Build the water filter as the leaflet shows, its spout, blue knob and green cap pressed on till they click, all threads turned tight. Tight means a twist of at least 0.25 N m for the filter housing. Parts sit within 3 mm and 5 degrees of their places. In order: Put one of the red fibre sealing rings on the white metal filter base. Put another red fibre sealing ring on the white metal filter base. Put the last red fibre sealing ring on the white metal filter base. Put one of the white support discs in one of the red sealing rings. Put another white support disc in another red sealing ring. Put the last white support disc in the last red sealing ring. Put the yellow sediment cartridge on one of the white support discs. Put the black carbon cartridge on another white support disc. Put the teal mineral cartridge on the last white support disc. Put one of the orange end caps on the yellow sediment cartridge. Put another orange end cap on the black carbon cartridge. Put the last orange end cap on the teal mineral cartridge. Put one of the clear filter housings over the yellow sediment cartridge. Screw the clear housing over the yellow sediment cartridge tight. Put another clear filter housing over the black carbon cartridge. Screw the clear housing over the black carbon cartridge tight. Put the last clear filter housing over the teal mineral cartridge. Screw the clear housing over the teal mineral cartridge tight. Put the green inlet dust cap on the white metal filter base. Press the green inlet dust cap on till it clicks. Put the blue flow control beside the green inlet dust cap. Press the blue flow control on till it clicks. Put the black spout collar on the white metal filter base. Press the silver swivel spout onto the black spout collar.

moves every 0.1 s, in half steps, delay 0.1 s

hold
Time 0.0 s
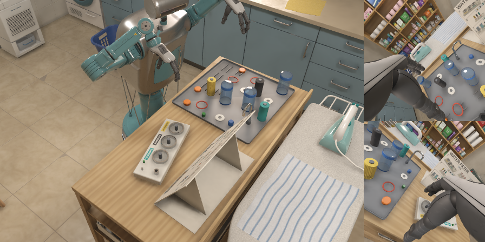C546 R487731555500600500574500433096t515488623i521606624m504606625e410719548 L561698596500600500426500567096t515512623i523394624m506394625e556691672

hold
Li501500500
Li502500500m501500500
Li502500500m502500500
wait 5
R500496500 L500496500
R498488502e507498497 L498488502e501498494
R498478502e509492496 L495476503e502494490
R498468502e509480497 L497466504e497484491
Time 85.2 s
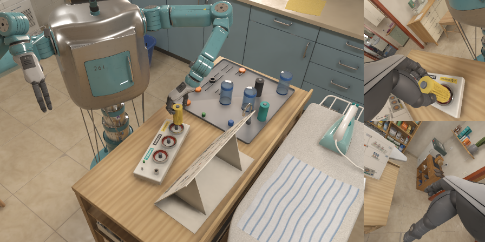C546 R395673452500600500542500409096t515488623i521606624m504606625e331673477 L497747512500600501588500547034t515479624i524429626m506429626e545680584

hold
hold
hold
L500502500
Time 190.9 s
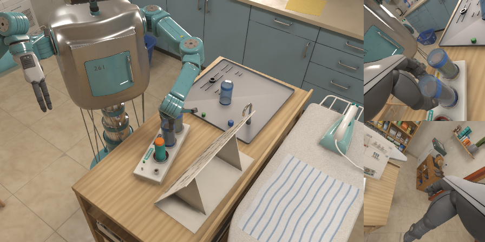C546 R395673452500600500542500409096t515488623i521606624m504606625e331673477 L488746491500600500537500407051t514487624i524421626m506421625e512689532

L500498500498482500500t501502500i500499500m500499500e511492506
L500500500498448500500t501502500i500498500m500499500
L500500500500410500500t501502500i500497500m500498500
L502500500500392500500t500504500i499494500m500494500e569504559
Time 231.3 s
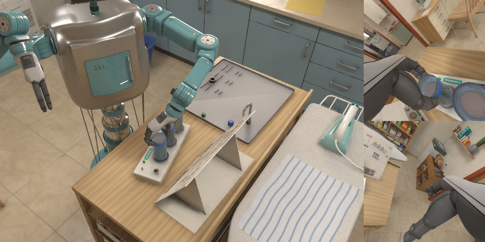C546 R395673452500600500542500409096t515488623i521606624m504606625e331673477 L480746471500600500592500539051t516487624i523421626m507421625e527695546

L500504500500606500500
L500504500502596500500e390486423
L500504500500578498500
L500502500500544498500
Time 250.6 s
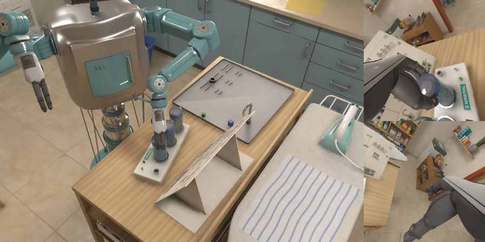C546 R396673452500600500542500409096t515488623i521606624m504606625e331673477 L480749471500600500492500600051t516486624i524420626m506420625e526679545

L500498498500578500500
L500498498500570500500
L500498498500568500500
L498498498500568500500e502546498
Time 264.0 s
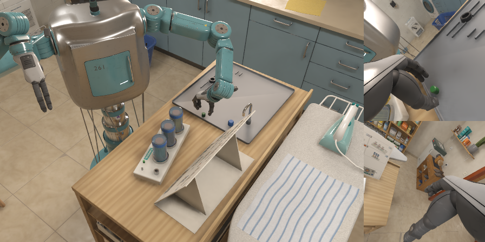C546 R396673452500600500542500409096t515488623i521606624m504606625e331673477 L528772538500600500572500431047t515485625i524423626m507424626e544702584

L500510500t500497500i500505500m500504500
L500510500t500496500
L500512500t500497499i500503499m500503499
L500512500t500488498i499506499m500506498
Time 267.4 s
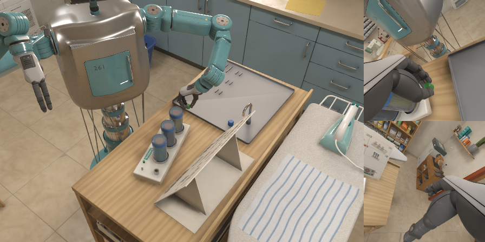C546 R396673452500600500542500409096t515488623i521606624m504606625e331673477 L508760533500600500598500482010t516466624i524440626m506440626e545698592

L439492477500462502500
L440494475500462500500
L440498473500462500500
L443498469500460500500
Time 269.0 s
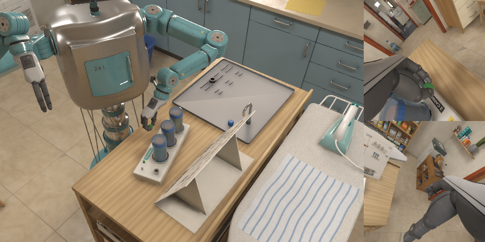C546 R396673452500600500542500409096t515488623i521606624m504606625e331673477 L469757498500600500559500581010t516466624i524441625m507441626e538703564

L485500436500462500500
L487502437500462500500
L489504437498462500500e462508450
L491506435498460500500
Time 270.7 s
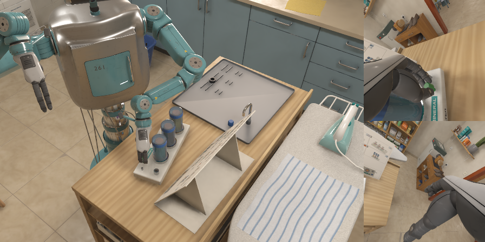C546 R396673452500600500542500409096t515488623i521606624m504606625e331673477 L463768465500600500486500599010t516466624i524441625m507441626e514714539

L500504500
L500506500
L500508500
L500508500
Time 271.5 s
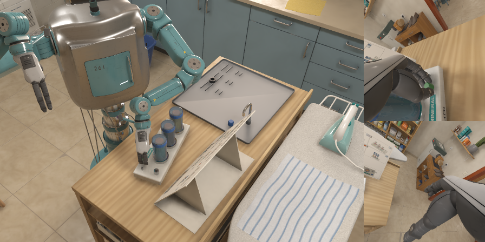C546 R395673452500600500542500409096t515488623i521606624m504606625e331673477 L463771465503600501486500599010t516466624i524441625m507441626e513715539

hold
hold
hold
Lt500495499i499502500m500503499
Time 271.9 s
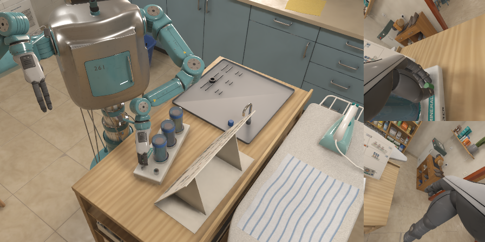C546 R395673452500600500542500409096t515488623i521606624m504606625e331673477 L463771465503600501486500599010t516466624i524441625m507441626e513716539

Lt500501500i500501500m500501500
Li500499500m500499500
Lt500501500i500499500m500498500
Lt500501500i500497500m500497500
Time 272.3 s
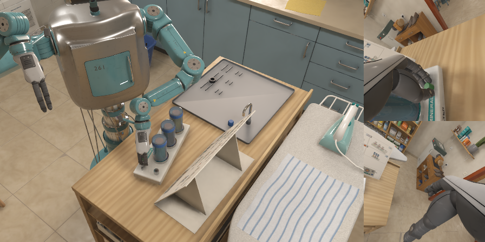C546 R395673452500600500542500409096t515488623i521606624m504606625e331673477 L463771465503600501486500599013t516468625i524440626m507440626e513716539

Lt500503500i500497500m500497500
Lt500505500i500495500m500495500
hold
Li500498500
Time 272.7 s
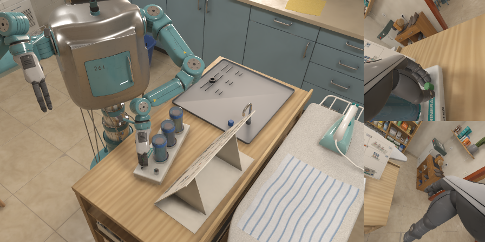C546 R396673452500600500542500409096t515488623i521606624m504606625e331673477 L464771465503600501486500599021t516471625i524435626m507435626e513716539

hold
L500488500t499500500e503486496
L500470500
L493466507
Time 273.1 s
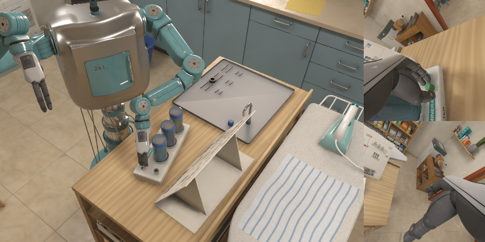C546 R396673452500600500542500409096t515488623i521606624m504606625e331673477 L464770465503600501486500599024t515473625i524434626m507434626e513715539

L478482520499500504500
L476502522499500506500
L488512512
L498518502
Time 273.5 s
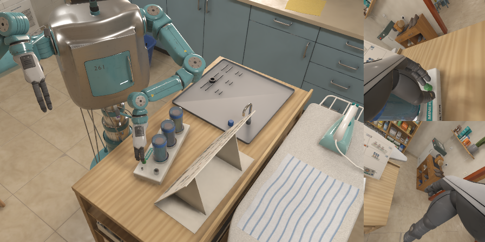C546 R395673452500600500542500409096t515488623i521606624m504606625e331673477 L460767469500600500486500599024t515473625i524434626m507434626e514714539

L500518498
L502524500m500499500
L502530502m500498501
L501530504
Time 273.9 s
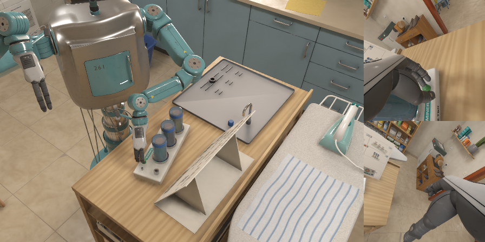C546 R395673452500600500542500409096t515488623i521606624m504606625e331673477 L460769468500600499486501599022t515473625i524434626m506437622e513715539

Lm500495505
L503526507m500493506
Lm500492507
Lm501490507
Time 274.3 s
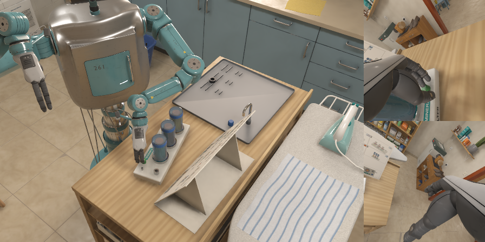C546 R395673452500600500542500409096t515488623i521606624m504606625e331673477 L460769467501600498486502599021t515473625i524434626m506439621e513716539

L503526507m501489508
L503530505m501487508
L501534504m501486508
L501536504m501485508
L503538507m501483509
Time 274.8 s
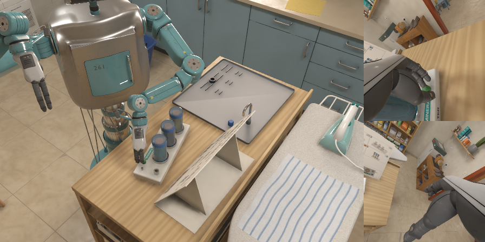C546 R395673453500600500542500409096t515488623i521606624m504606625e331673477 L460769467501600497486503599021t515473625i524434626m506440622e513716539

Lm501482509
Lm501480509
Lm501478510
hold
Lm501477509
L503520505506500501500t500504500i499496500m501471508
L502488502502502500500t500507500i499493500m501465507e507486497
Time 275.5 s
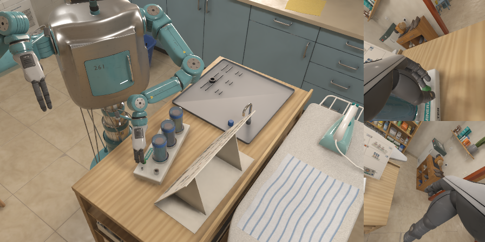C546 R395673453500600500542500409096t515488623i521606624m504606625e331673477 L460769467501600497486503599021t515473625i524434626m506439623e513716539

L504450499500504500500m501464506
L509416497500508502500m501485500
L519398509502510502500m500513497
L533396522502512500500m499520496
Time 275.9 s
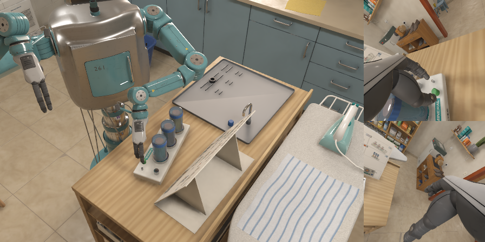C546 R396673452500600500542500409096t515488623i521606624m504606625e331673477 L461757467501600497490503599047t515479625i523427626m507408629e516710539

L552410530502514500500e555444534
L572430540502514500500m500507498e567452557
L586454550502512500500
L596478556500512500500
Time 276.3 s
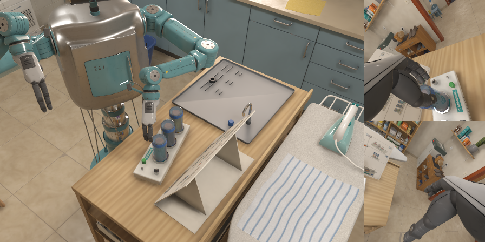C546 R395673452500600500542500409096t515488623i521606624m504606625e331673477 L473739475501600498500502600038t515480625i523427626m506426626e527700546

L598498556500512500500
L598514556502514500500
L598526556502514500500
L596534556502512500500
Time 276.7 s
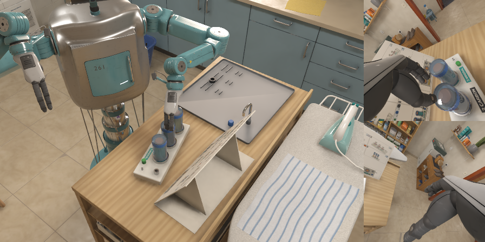C546 R396673452500600500542500409096t515488623i521606624m504606625e331673477 L493739487501600498509502600038t515480625i523427626m507426625e540698566

L596538554502512500500e523492596
L594540554502512498500
L594542554502512498500
L592542553502514500500
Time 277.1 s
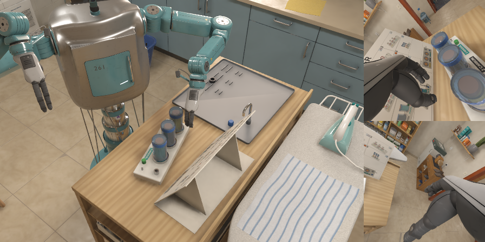C546 R396673452500600500542500409096t515488623i521606624m504606625e331673477 L513747498501600499518501598038t515480625i523427626m507426625e545697587

L594542554500514500500
L594542554500512500500
L594542554502512500500
L592542553502514498500
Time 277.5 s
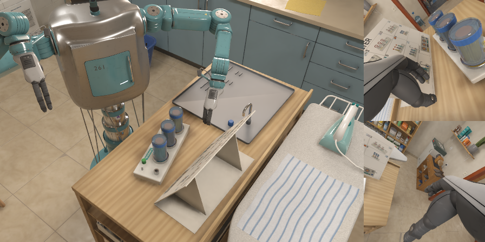C546 R396673452500600500542500409096t515488623i521606624m504606625e331673477 L533756510500600499527501596038t515480625i523427626m507426625e545697602

L592542553500514498500
L592542553500514500500
L579544545500512500500
L557544533500510498500
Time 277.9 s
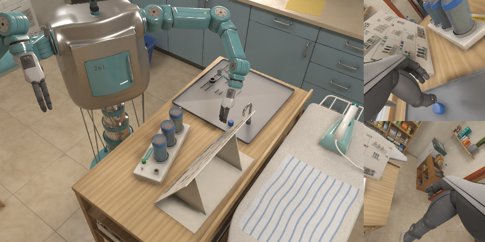C546 R395673452500600500542500409096t515488623i521606624m504606625e331673477 L552765521499600500536501593038t515480625i523427626m507426625e545697608

L531534518
L513518508
hold
hold
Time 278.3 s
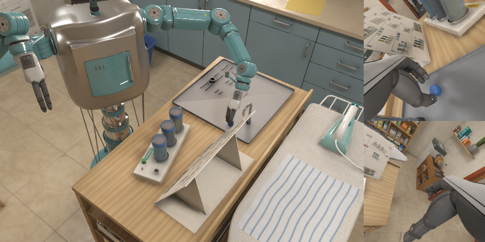C546 R395673452500600500542500409096t515488623i521606624m504606625e331673477 L558771524500600500539500592038t515480625i523427626m507426625e544699607

hold
L498516498502500500500
L498530498
L498534498
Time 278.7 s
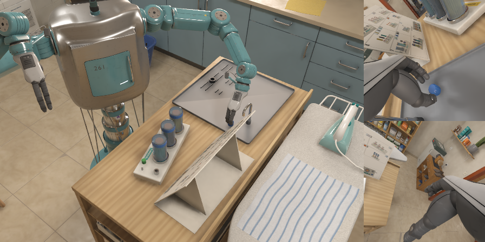C546 R395673452500600500542500409096t515488623i521606624m504606625e331673477 L558773524500600500539499592038t515480625i523427626m507426625e544699607

L500526500
L500516500e501500492
hold
hold
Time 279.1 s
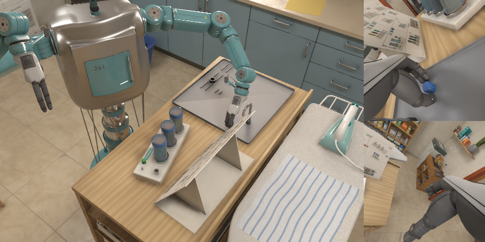C546 R396673452500600500542500409096t515488623i521606624m504606625e331673477 L558777524500600501539499592038t515480625i523427626m507426625e544701605

hold
Lt500494500i500507500m500506500
Lt500488500i500513500m500512500
Lt500487500m500512500
Lt500494500m500506500
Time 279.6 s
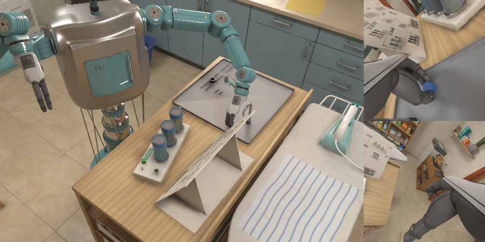C546 R396673452500600500542500409096t515488623i521606624m504606625e331673477 L558777524500600501539499592022t515472625i524436626m507434626e544701605

Lt501498499i500504499
Lt501492497i500506498m499503498
Lt502487496i499507497m499505497
Lt502484495i499508497m499506497
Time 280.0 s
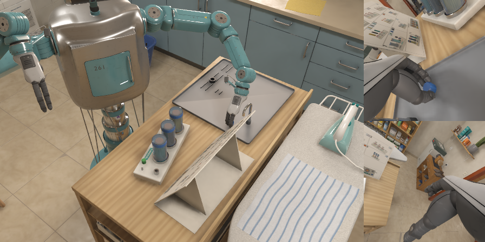C546 R396673452500600500542500409096t515488623i521606624m504606625e331673477 L558777524500600501539499592019t514472625i524438626m506437625e544701605

L500490500500502500500t502487496i499507498m500505498
L498474500t501490498i499506499m500504499
L491452494500506500500
L479430484500510502500
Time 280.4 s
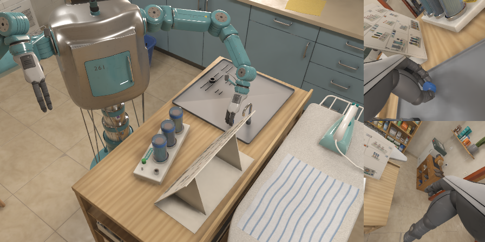C546 R396673452500600500542500409096t515488623i521606624m504606625e331673477 L558774524500600501540499592019t515471624i525438626m506437625e545700605

L460418472500514502500i498506498
L442420459500516500500
L428432448500518500500
L421442443500518500500
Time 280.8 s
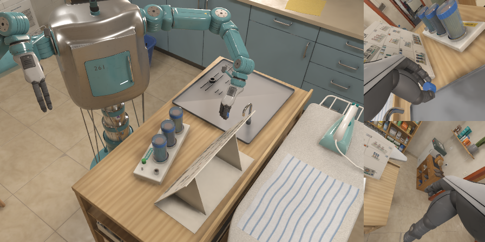C546 R395673452500600500542500409096t515488623i521606624m504606625e331673477 L548758517500600500549500587019t514471625i524438626m506437625e545697605

L415454440500516500500
L412460437500516502500e501498437
L410464437500518502500e498498431
L410464437500518500500e495498428
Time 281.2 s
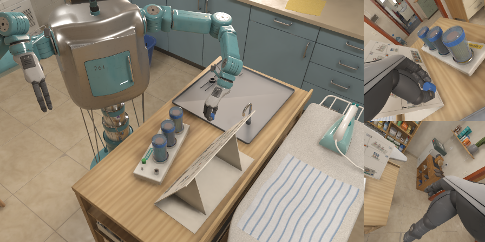C546 R396673452500600500542500409096t515488623i521606624m504606625e331673477 L531748504500600500560500580019t514471625i524438626m506437625e546697595

L410468437500516500500e492498423
L410466435500516502500
L410466435500516502500
L410466437498516500500
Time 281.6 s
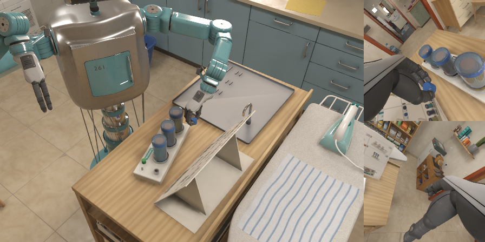C546 R396673452500600500542500409096t515488623i521606624m504606625e331673477 L512741491500600501569500572019t514471625i524438626m506437625e544696578

L410472437498516500500
L408476435498518500500e459490411
L408486435500518500500e451488410
L408494435500516500500
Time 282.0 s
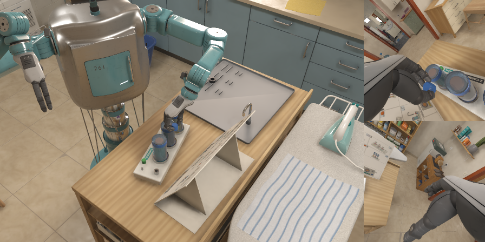C546 R396673452500600500542500409096t515488623i521606624m504606625e331673477 L492735477500600500578500563019t514471625i524438626m506437625e537695560

L408510435500516502500t502488497i499507498
L410524437498516502500t502487496
L419546443498516500500t502486496i499508497m500505498
L432568451498516500500t502485496
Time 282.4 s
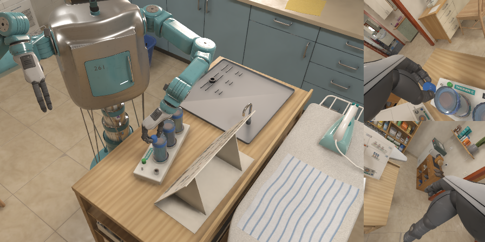C546 R396673452500600500542500409096t515488623i521606624m504606625e331673477 L473738464499600500585500553018t515471624i524438626m506437625e523696542

L446590462498516500500t502486496i498509497e433538455
L464602475498516500500m500506498
L480598486500516500500
L491582494500512500500
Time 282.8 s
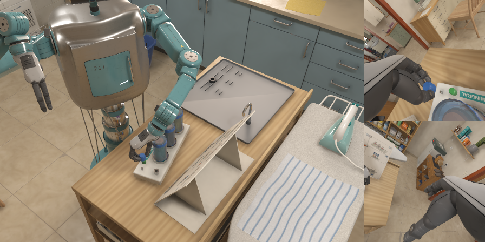C546 R395673452500600500542500409096t515488623i521606624m504606625e331673477 L463757457500600500591500543018t515471624i524438626m506437625e509704532

L496554497498506500500
L500524498498502500500
L500506500
hold
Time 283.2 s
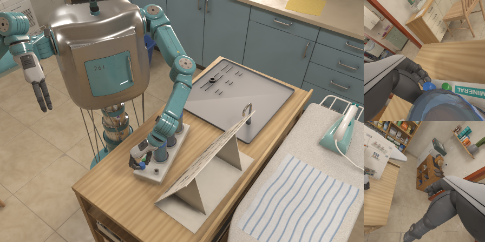C546 R396673452500600500542500409096t515488623i521606624m504606625e331673477 L462767456500600500592500538018t515471624i524438626m506437625e503710531

hold
L500502500
L500506500
L498508500
L500508500
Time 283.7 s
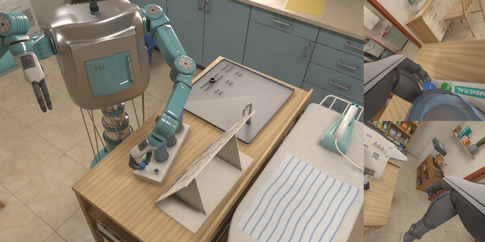C546 R396673452500600500542500409096t515488623i521606624m504606625e331673477 L462767456500600500592500538018t515471624i524438626m506437625e503710531

L500510500
L500512500
L500512500
L500508500
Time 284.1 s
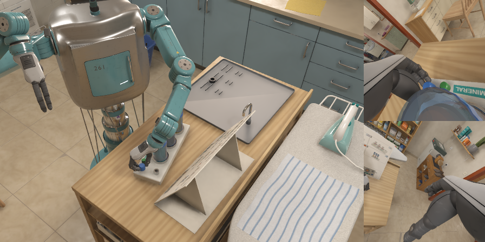C546 R396673452500600500542500409096t515488623i521606624m504606625e331673477 L462769456500600500592500538018t515471624i524438626m506437625e502711531

L500504500
hold
hold
Lt501490497i499507498m500504498
Lt500496499i500502499m500502499
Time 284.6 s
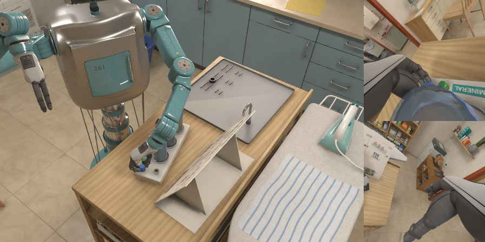C546 R395673452500600500542500409096t515488623i521606624m504606625e331673477 L462771456500600500592500538018t515471624i524438626m506437625e502712531

Lt500501500i500499500m500499500
Lt500501500i500498500m500499500
Lt500502500i500498500m500498500
Lt500502500i500498500m500498500
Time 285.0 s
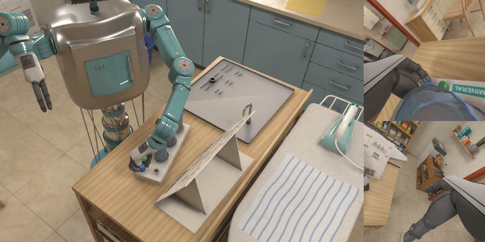C546 R396673452500600500542500409096t515488623i521606624m504606625e331673477 L462771456500600500592500538022t514473625i524436626m506436626e502712531

Lt501505500i500494500m500494500
Lt501503500m500495500
hold
Li500499500m500499500
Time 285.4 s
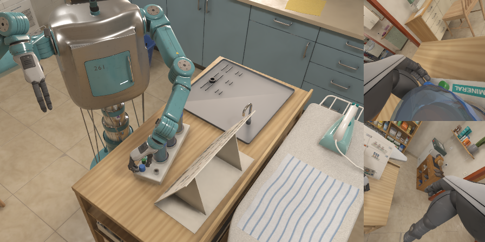C546 R396673452500600500542500409096t515488623i521606624m504606625e331673477 L462771456500600500592500538031t515476625i524431626m507431625e502712531

L500496500
L500478500
L504464499
L525472496498500498500
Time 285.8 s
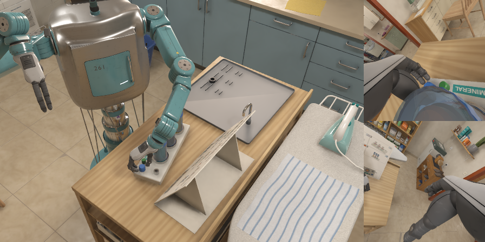C546 R396673452500600500542500409096t515488623i521606624m504606625e331673477 L462769456500600500592500538032t515477624i524430626m507430625e502711531

L543492496
L535508496500500500500
L514516501
L500518500
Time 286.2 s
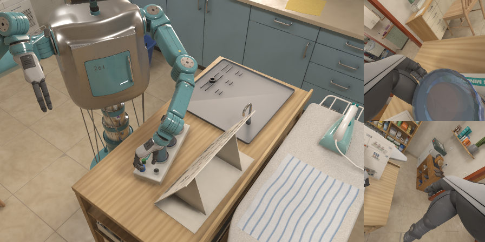C546 R396673452500600500542500409096t515488623i521606624m504606625e331673477 L469766455500600499592500539032t515477624i524430626m507430625e504709531

L500520502
L500528502i500499500
L501534504
L501534504i500497501
